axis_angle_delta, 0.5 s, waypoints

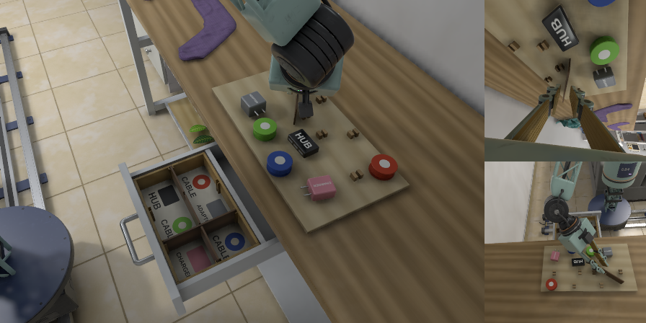R 924 -323 198, 40 52 -75, -80 60 0, 26. Base. Camera 495 -850 755, 30 55 -78, 88 -47 0

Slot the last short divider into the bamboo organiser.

position: 0.0 0.0 -2.1; rotation: -0.59 -0.35 -0.73 0.2; gripper: 1.1
base: 0.0 0.0 0.0
